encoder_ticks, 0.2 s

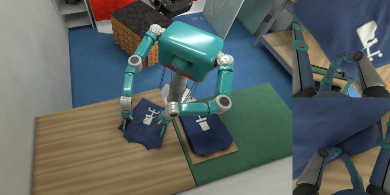R joints 88 15 -73 28 -95 77 -82, 658 -118 16, 13 3 -99, 37 -93 2, 4, tips 0 -8 123, 96 0 109, 0 9 123, -96 0 108. L joints 84 38 -63 75 -94 82 -7, 580 111 99, 13 -20 -97, 49 -84 24, 0, tips 0 5 122, 90 0 114, 0 -5 122, -87 0 116. Torso joints 342. Base. Camera 971 255 1132, -42 -28 -86, -56 83 0
3047,2219,1219,2363,962,2918,1111,4,0,-8,123,96,0,109,0,9,123,-96,0,108,3000,2481,1327,2905,978,2978,1972,0,0,5,122,90,0,114,0,-5,122,-87,0,116,342,0,0,2048

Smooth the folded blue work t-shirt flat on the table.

3045,2217,1218,2359,962,2917,1109,7,0,-11,125,96,0,109,0,9,123,-97,0,108,3001,2477,1326,2906,977,2978,1977,0,0,7,122,93,0,111,0,-6,122,-91,0,113,342,0,0,2048
